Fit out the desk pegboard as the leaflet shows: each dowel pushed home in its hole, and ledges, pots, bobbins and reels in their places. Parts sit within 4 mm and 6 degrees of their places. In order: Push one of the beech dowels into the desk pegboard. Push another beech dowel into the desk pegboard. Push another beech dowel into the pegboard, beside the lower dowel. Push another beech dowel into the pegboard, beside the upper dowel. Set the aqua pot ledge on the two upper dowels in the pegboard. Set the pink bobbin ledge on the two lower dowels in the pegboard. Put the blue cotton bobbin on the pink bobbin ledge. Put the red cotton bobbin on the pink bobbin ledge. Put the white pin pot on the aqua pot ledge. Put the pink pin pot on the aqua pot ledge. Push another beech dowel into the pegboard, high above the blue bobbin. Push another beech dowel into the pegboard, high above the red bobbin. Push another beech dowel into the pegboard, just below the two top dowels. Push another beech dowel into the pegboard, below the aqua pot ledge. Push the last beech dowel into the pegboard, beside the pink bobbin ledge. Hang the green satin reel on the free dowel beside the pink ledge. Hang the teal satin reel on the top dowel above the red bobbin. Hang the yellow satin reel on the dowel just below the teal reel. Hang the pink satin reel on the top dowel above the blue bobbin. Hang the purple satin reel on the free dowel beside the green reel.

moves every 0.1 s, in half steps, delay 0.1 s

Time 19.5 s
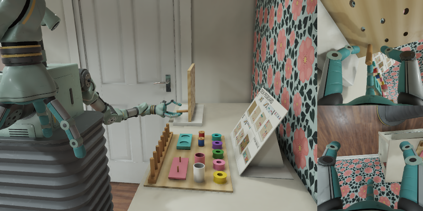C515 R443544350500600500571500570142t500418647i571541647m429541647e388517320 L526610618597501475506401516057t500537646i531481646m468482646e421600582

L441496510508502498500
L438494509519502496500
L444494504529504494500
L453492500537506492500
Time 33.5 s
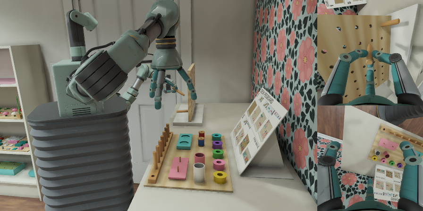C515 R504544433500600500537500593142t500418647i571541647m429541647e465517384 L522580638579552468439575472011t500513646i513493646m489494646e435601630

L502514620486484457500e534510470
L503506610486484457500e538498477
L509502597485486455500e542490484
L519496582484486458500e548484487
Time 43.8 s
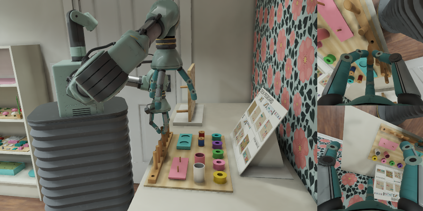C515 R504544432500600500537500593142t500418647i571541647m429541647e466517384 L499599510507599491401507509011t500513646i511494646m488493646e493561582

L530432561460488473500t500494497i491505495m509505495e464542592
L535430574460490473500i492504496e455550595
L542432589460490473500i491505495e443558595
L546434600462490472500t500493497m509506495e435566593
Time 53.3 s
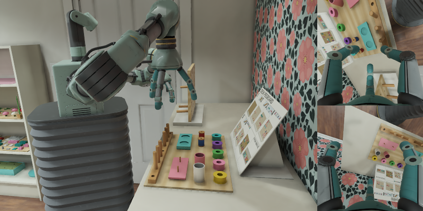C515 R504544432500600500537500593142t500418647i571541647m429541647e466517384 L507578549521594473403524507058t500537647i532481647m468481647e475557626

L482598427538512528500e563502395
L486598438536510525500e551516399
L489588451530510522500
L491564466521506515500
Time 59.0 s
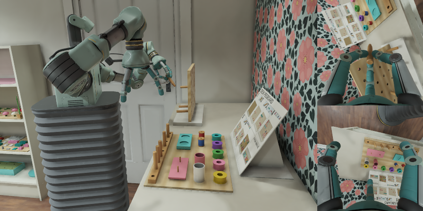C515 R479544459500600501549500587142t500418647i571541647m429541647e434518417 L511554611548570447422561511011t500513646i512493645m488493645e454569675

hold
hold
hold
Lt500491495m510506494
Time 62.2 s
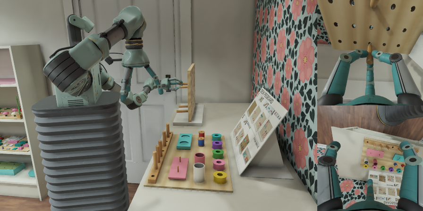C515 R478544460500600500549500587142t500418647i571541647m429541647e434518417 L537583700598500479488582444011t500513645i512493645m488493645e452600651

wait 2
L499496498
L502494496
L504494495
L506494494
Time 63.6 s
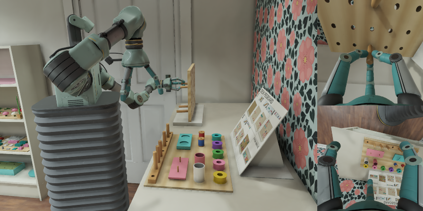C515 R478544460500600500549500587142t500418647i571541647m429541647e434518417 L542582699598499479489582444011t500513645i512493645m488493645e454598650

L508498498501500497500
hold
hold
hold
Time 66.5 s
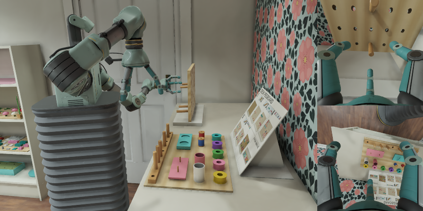C515 R478544460500600500549500587142t500418647i571541647m429541647e434517417 L532583699598498480491585449101t500559647i551471647m449471646e450603649

L393476443543502490500e436558468
L391464432547502488500e433556470
L394452424548504490500e433548477
L399440421547506493500e429538494
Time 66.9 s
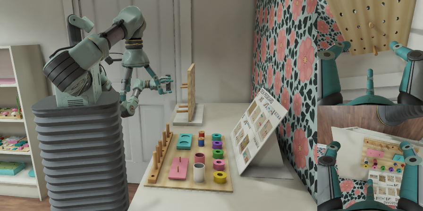C515 R478544460500600500549500587142t500418647i571541647m429541647e434517417 L514579690598498479496595470101t500559647i551471647m449471646e440612644

L407434419545512496500e427524518
L418430421540520501500e424508548
L427432425536528506500e423490574
L437434430531534509500e427470595
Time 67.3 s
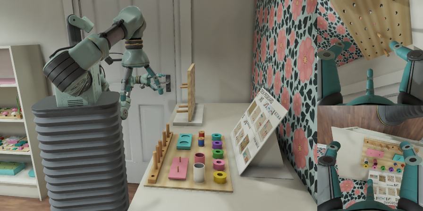C515 R478544460500600500549500587142t500418647i571541647m429541647e434517417 L499569677596502473496600494101t500559647i551471647m449471646e427617646

L446438434529538513500e434454607
L452438436525540515500e443438611
L457438433524542516500e454426609
L458438427522544517500e465416605
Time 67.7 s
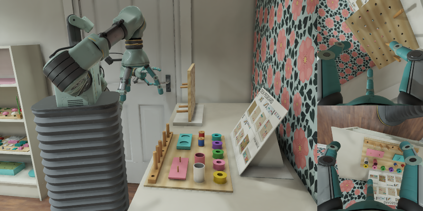C515 R478544460500600500549500587142t500418647i571541647m429541647e434517417 L491559666589515456490599512101t500559647i551471647m449471646e416612662

L461438420519544516500
L466440416518544517500
L471440405518544517500
L478442397516544518500e523394573
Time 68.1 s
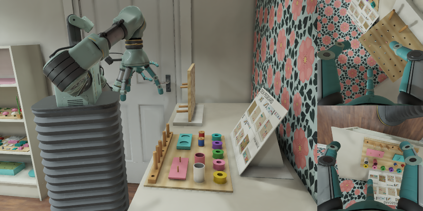C515 R478544460500600500549500587142t500418647i571541647m429541647e434517417 L484550652574529439485595527101t500559647i551471647m449471646e411598678

L483454410512536516500
L488470442
hold
L495494491500504500500
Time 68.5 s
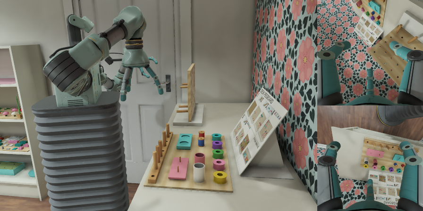C515 R478544460500600500549500587142t500418647i571541647m429541647e434517417 L482544639559539429483592536101t500559647i551471647m449471646e414582689

hold
hold
L500488458504512507500
L505478415508522514500e554436519
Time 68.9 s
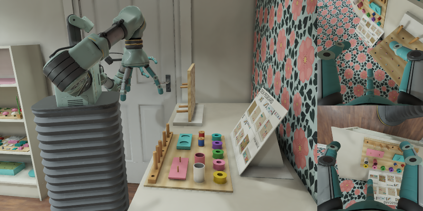C515 R478544460500600500549500587142t500418647i571541647m429541647e434517417 L481543638558539428483592536101t500559647i551471647m449471646e415582689

L513478378514528520500e585416517
L522488366515526521500e609420499
L530502363517522520500e627434477
L538514365519516519500e639446456
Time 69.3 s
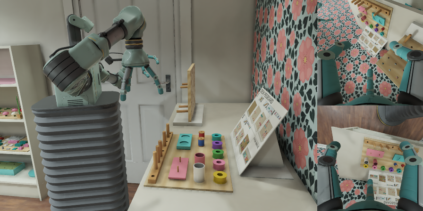C515 R478544460500600500549500587142t500418647i571541647m429541647e434517417 L483541620542550424480587545101t500559647i551471647m449471646e426570691

L544526368522512517500e643458439
L551536371525508518500e643462423
L554546376527504518500e635466414
L559554381531502516500e628468402
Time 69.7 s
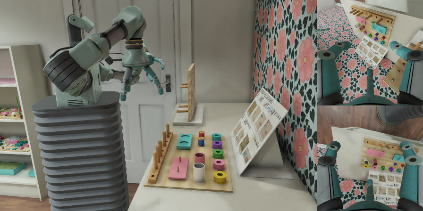C515 R478544460500600500549500587142t500418647i571541647m429541647e434517417 L489545601532561428475579556101t500559647i551471647m449471646e447562683

L559562385534500517500e615470400
L559568389535500516500e608472388
L560574394538500517500
L559578397542500515500
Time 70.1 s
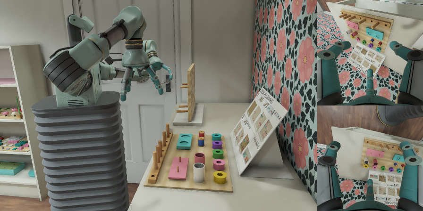C515 R478544460500600500549500587142t500418647i571541647m429541647e434517417 L500557580523578442467563571101t500559647i551471647m449471646e467557667

L558582402544500515500
L555584406544500515500e571476366
L554586411545500517500e562478362
L550588416545502517500e552486357
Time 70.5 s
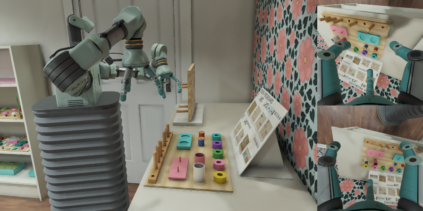C515 R478544460500600500549500587142t500418647i571541647m429541647e434518417 L509571564515592462463540584101t500559647i551471647m449471646e480552647

L546588421545504517500e540490357
L542590426543506516500
L537594429538506512500
L533602431531506509500
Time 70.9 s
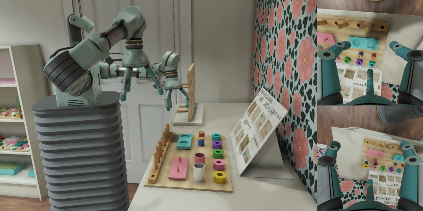C515 R478544460500600500549500587142t500418647i571541647m429541647e434517417 L517586552504599486462514591101t500559647i551471647m449471646e487550624

L527610432522508505500
L523612437514508503500e483572386
L515602447505508501500
L509584460
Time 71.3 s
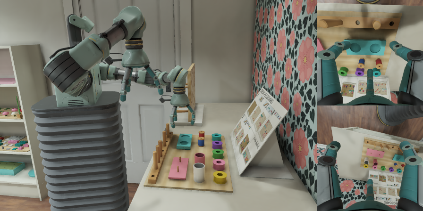C515 R478544460500600500549500587142t500418647i571541647m429541647e434517417 L522602542500600499465501594101t500559647i551471647m449471646e487555604

L502554476500504500500
hold
hold
L497500502
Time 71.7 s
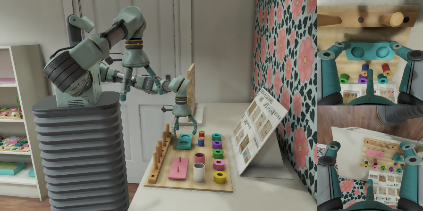C515 R478544460500600500549500587142t500418647i571541647m429541647e434517417 L523613537499600500468500595101t500559647i551471647m449471646e485563595

hold
hold
L497504502
L497510502
L495520503499498498500
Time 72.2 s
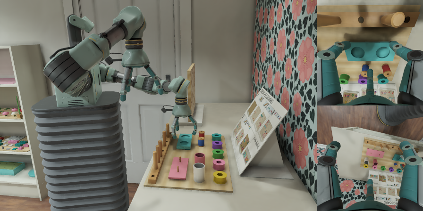C515 R478544460500600500549500587142t500418647i571541647m429541647e434517417 L523614536500600500468500595101t500559647i551471647m449471646e485564595

L495526503
L497534502
L497538502
L497536502
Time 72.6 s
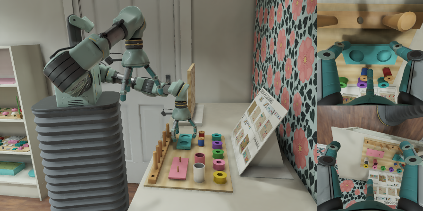C515 R478544460500600500549500587142t500418647i571541647m429541647e434517417 L523618537500600500467500594101t500559647i551471647m449471646e484567596

L497530502
L497518502
hold
L497500502
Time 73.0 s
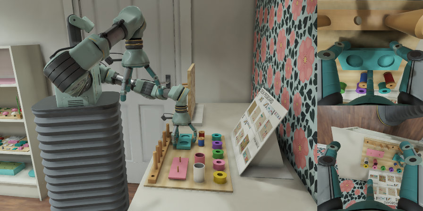C515 R478544460500600500549500587142t500418647i571541647m429541647e434517417 L523624537500600500467500594101t500559647i551471647m449471646e482570595

hold
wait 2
Lt500493500i497502500m504502500
Li496502500m505503500
Li496502500
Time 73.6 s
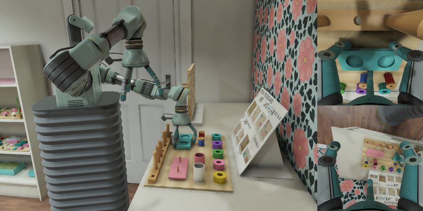C515 R478544460500600500549500587142t500418647i571541647m429541647e434517417 L523624537500600500467500594096t500555647i549471647m451472646e482570595

Lt500499500i496502500m505503500
Li496503500m501500500
Lt500499500
Lt500503500i496502500
Li496502500
Li496502500
Li496502500
Lt500497500m504502500
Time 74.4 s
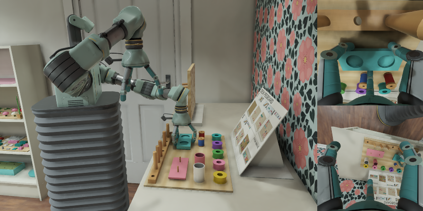C515 R478544460500600500549500587142t500418647i571541647m429541647e434517417 L523624537500600500467500594090t500556647i543476647m453473646e482570595

Lt500490500i489505499m512507500
Lt500484499i482509497m520511498
Lt500484498i480510495m522512496
L497494502
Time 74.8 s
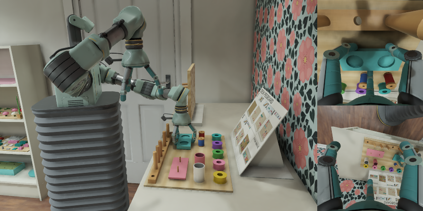C515 R478544460500600500549500587142t500418647i571541647m429541647e434517417 L523624537500600500467500594081t500549647i539481647m454474647e482570595

L498482504i485501497m523514496
L499466505t500494499i488497499m522514497
L499442517i487496499
L497422534i487495498
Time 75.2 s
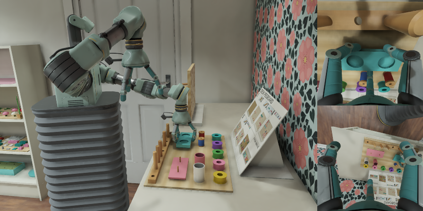C515 R478544460500600500549500587142t500418647i571541647m429541647e434517417 L523622537500600500467500594073t500544646i535487645m454473647e483569596

L495408561i486495498m522514496
L493402586
L490402607
L485406619e509442611
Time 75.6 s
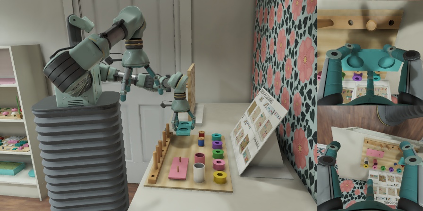C515 R478544460500600500549500587142t500418647i571541647m429541647e434517417 L523608546501600499467501594074t500543646i534486645m452473647e486562605

L482412625e498448618
L479418627i487495497
L478424630500502500500
L477428633
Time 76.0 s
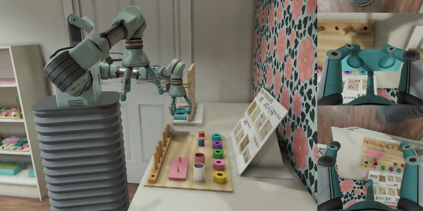C515 R478544460500600500549500587142t500418647i571541647m429541647e434517417 L520594566501600499467501594074t500543646i533485645m452474646e487552625

L478434637t500494499i489502498m524513497
L479438639500500500500e459460614
L480442641501500497500e453470608
L481446640
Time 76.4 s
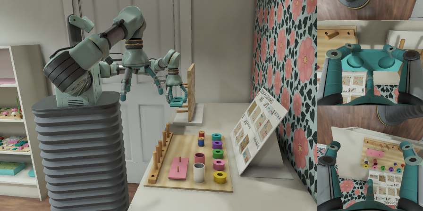C515 R478544460500600500549500587142t500418647i571541647m429541647e434517417 L518583588502600499468501595073t500543646i534487645m453473647e482544645

L485450642i488499498
L488454643499500498500
L494458646m522514496
L497464646499500498500i487499497
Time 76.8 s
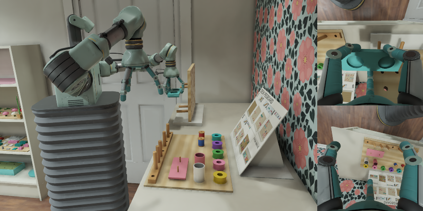C515 R478544460500600500549500587142t500418647i571541647m429541647e434518417 L516576611503600499468502595073t500543646i534487645m453473647e473539662

L505468649501500497500
L510474648t500493499e444484557
L517478648i487498498e452488545
L520484646e462492534
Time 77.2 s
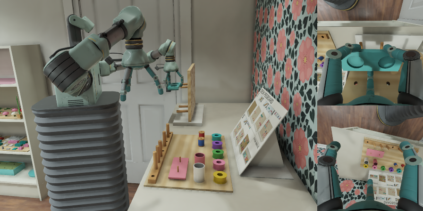C515 R478544460500600500549500587142t500418647i571541647m429541647e434518417 L518571635504600498468503595073t500543646i534487645m452474647e463537674

L528488644
L534492641
L538498633502502499500
L540502625
